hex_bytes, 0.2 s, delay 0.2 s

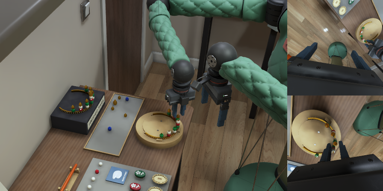R 171 1051 1231, 0 100 0, 93 -1 38, 25. L 247 827 984, 0 100 0, -31 0 95, 110. Base. Camera 1948, 2 62 79, 100 -3 0

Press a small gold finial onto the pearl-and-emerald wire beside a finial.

7F87FD805800800800C5C800800800800800800000800800800
